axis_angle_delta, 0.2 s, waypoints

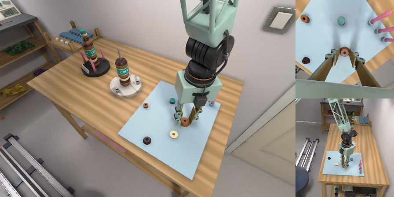R 721 -244 33, 0 0 -100, 61 -79 0, 44. Camera 365 -294 567, 53 36 -76, 53 -85 -3

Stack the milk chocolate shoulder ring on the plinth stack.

position: 0.0 0.0 0.1; gripper: 4.2
